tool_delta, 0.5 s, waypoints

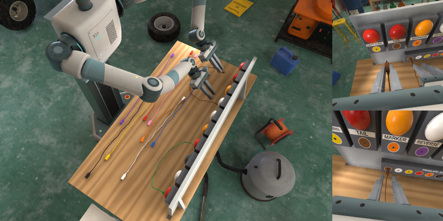R 256 1307 783, 60 71 -36, -52 0 -85, 28. L 307 1225 916, 60 71 -37, -53 0 -85, 14. Base. Camera 1446, -2 89 46, 100 2 0

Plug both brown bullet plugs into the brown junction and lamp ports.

R479573396487501512504 L534552551501500500486 B500500501
